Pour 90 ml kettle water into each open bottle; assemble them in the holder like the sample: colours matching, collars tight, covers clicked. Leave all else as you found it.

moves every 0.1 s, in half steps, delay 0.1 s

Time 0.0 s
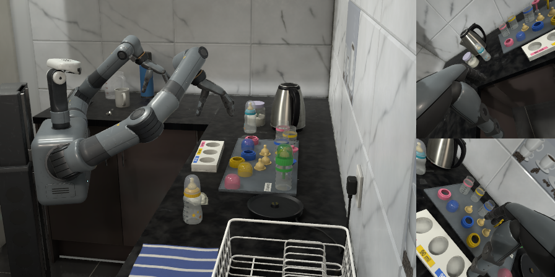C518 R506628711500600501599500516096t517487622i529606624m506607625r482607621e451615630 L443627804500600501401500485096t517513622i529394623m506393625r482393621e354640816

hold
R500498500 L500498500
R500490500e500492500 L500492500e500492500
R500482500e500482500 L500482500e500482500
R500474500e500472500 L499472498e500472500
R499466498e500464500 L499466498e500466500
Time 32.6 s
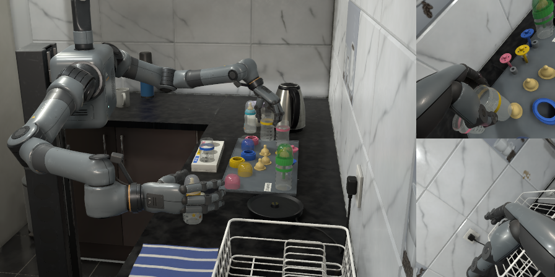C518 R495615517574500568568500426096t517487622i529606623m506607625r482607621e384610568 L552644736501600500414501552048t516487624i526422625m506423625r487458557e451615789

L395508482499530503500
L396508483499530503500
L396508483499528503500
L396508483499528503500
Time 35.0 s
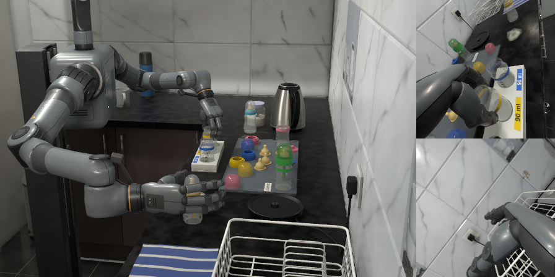C518 R495615517574500568568500426096t517487622i529606623m506607625r482607621e384610568 L500654727500600500450500586048t517487624i526422625m506423625r486457556e423618806

L498510501
L500510500
L500512500
L500512500
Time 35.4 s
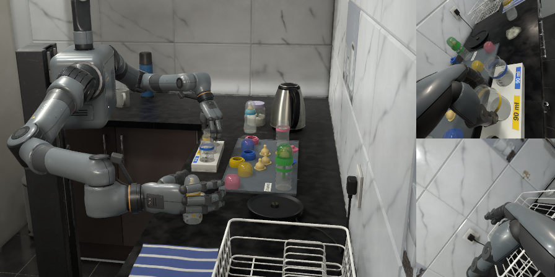C518 R494615517574500568568500426096t517487622i529606623m506607625r482607621e384610568 L500656727500600500450500586048t517487624i526422625m506423625r486457556e422619806

L501510502
hold
hold
Lt501482497i499510498m500508498
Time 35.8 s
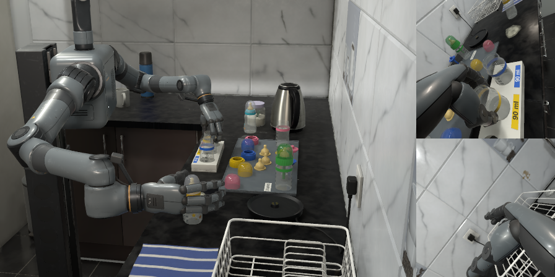C518 R494615517574500568568500426096t517487622i529606623m506607625r482607621e384610568 L500658727500600500450500586048t517487624i526422625m506423625r486457556e422619806

Lt501492499i500504499m500504499
Lt500501500i500499500m500499500
hold
Lt500501500i500498500m500498500
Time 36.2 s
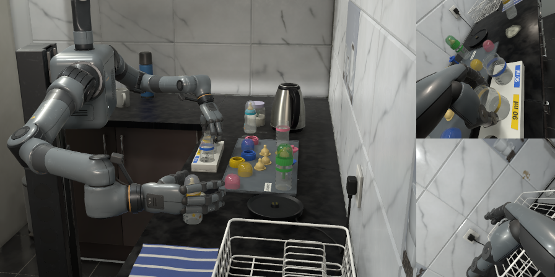C518 R495615517574500568568500426096t517487622i529606623m506607625r482607621e384610568 L500658727500600500450500586051t517489624i526421625m506422625r486457556e422619806

Lt500501500i500498500m500498500
Lt500503500i500496500m500496500
Lt500508500i501491500m500490500r500502504
Lt500508500i501490500m500489500r500503506
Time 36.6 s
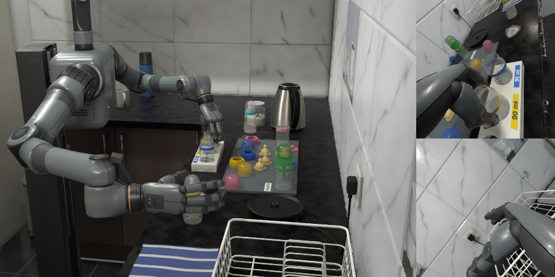C518 R495615517574500568568500426096t517487622i529606623m506607625r482607621e384610568 L500658727500600500450500586057t517491624i527417625m506418625r486457556e422619806

Li501494500r500502507
Lt500502500m500497500r500500506
Lr500500504
hold
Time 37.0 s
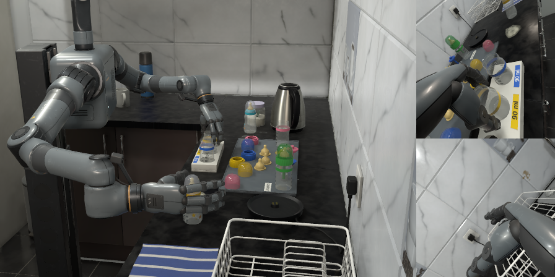C518 R494615517574500568568500426096t517487622i529606623m506607625r482607621e384610568 L500658727500600500450500586072t516498624i528410625m506409625r487460565e422619806

L500490500r500500501
L500476500r500500501
L500460500
L502446499
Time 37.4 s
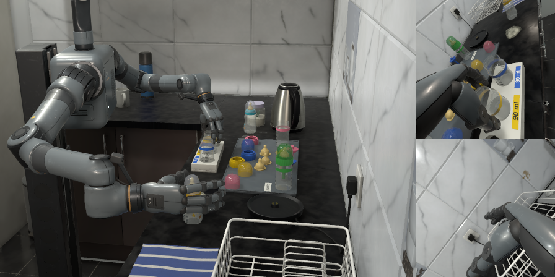C518 R495615517574500568568500426096t517487622i529606623m506607625r482607621e384610568 L500655727500600500450500586072t516498624i528410625m506409625r487460566e423617807

L513434506500496500500
L530424515500492500500
L552444525500488500500
L576472533500484500500
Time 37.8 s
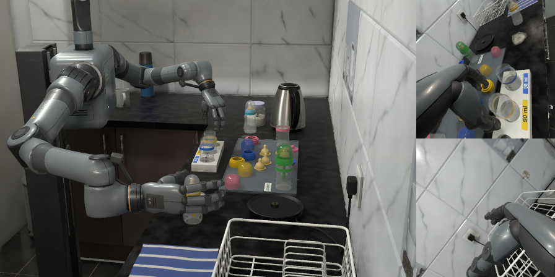C518 R494615517574500568568500426096t517487622i529606623m506607625r482607621e384610568 L505640729500600500446500584072t516498624i528410625m506409625r487460567e428613807

L589496539500480500500
L590506541500478500500
L590508541500478500500
L589506539500478500500
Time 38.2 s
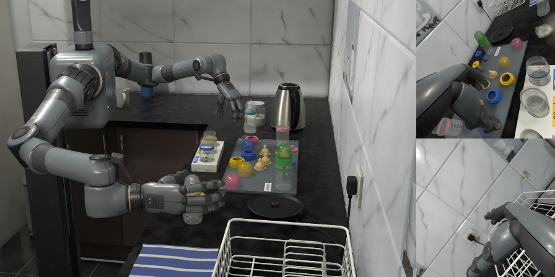C518 R495615517574500568568500426096t517487622i529606623m506607625r482607621e384610568 L526639739499600500433500574072t516498624i528410625m506409625r487460567e437612802

L590508541502478499500
L590508541501480497500
L590508541501480497500
L590508541502478499500
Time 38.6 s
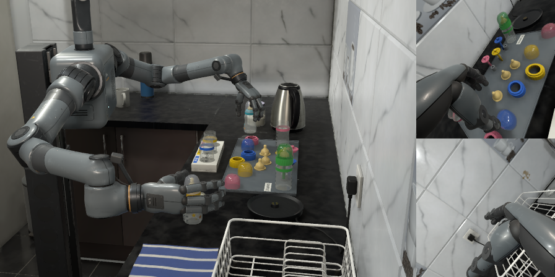C518 R494615517574500568568500426096t517487622i529606623m506607625r482607621e383610568 L543641746499600499423500564072t516498624i528410625m506409625r487460567e447611796

L590508541502478499500
L590508541501478497500
L589510539501478497500
L590510541501478497500
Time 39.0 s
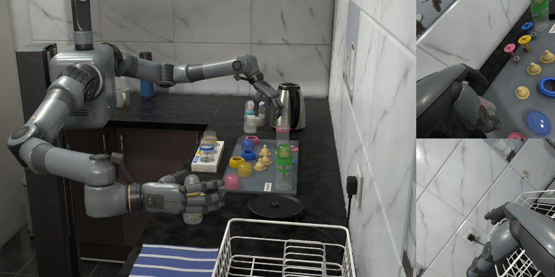C518 R495615517574500568568500426096t517487622i529606623m506607625r482607621e383610568 L565642756499600499413500549072t516498624i528410625m506409625r487460567e458607785

L575514534502482499500
L554520523502488499500
L529516513
hold
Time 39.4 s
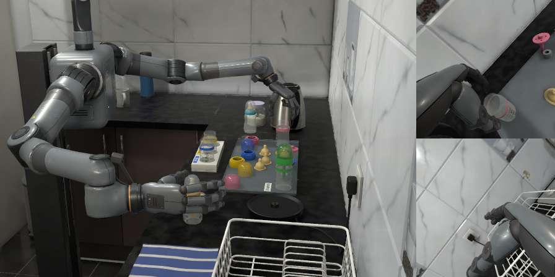C518 R495615517574500568568500426096t517487622i529606623m506607625r482607621e383610568 L577645762499600499409500541072t516498624i528410625m506409625r487460567e467601773

L501502502501498497500
hold
hold
hold
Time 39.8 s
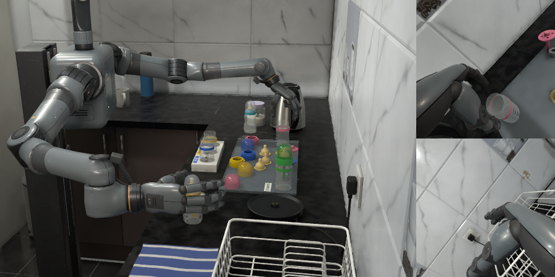C518 R494615517574500568568500426096t517487622i529606623m506607625r482607621e384610568 L577646762500600499408500540072t516498624i528410625m506409625r487460567e467601773

hold
L496520498
L492540495
L494550494
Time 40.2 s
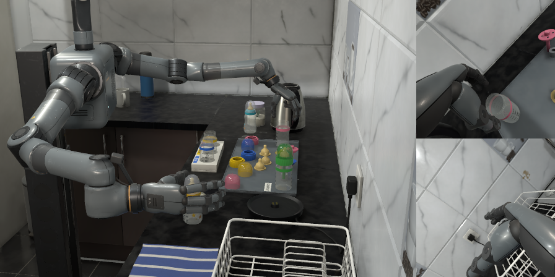C518 R494615517574500568568500426096t517487622i529606623m506607625r482607621e384610568 L577649762500600500408500540072t516498624i528410625m506409625r487460567e466604773

L499544498
L500532500
L500520500
hold
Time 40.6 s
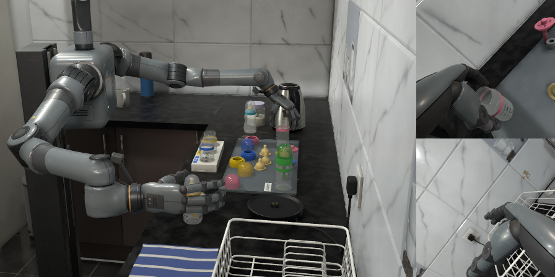C518 R495615517574500568568500426096t517487622i529606623m506607625r482607621e384610568 L577657761500600499408500540072t516498624i528410625m506409625r487460567e466606772

L498502501
hold
hold
Lt500497500i500502500m500503500
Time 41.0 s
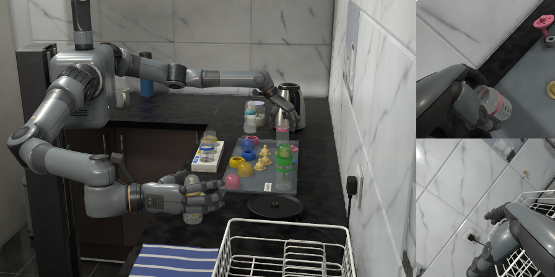C518 R495615517574500568568500426096t517487622i529606623m506607625r482607621e384610568 L576658761500600499408500540072t516498624i528410625m506409625r487460567e466606772

Lt500495500i500504500m500505500
Lm500505500
Lt500495500i500504500m500505500
Lt500496500i500504500m500505500
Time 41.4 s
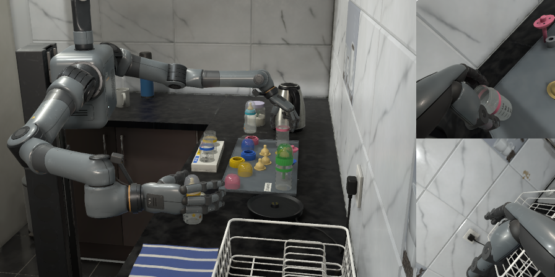C518 R495615517574500568568500426096t517487622i529606623m506607625r482607621e384610568 L576658761500600499408500540063t517493624i527413625m506414625r487460567e466606772

Lt500496500i500504500m500505500
Lt500496500i500504500m500505500
Lt500496500i500505500m500505500
Lt500496500i500505500m500505500
